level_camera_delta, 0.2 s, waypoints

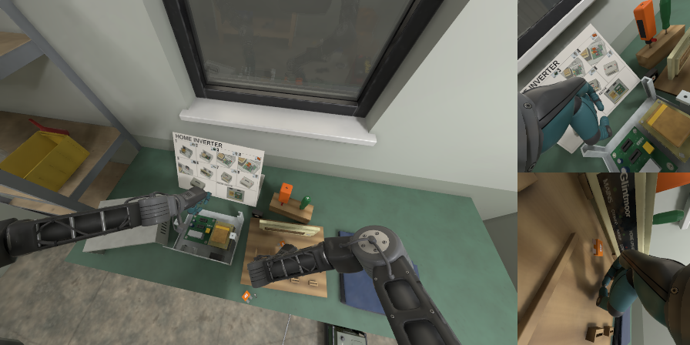R 155 809 55, 60 75 -29, 43 0 90, 0, tips 18 35 107, 19 54 109, 7 43 67, -10 42 60. L -220 654 238, -1 100 0, -52 0 -85, 6, tips 18 -32 106, 18 -62 108, 7 -43 74, -10 -40 66. Base. Head 11 59. Camera 826, 0 86 52, 100 0 0

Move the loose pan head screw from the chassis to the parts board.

R500505500500500500500t500503498i500497498m500501500r500500500 L500500500500500500501t500500500i500500500m500500500r500500500 B500500500 E500500
